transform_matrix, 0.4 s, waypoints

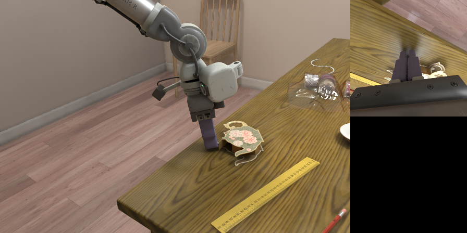R 628 -300 20, 9 -17 -98, 60 79 -9, 7. Camera 261 -762 391, 46 76 -46, 83 -55 -8
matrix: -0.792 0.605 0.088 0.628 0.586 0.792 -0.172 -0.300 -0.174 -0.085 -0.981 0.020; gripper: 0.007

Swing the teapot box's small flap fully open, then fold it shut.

matrix: -0.973 0.182 0.143 0.630 0.175 0.983 -0.062 -0.321 -0.152 -0.035 -0.988 0.019; gripper: 0.000
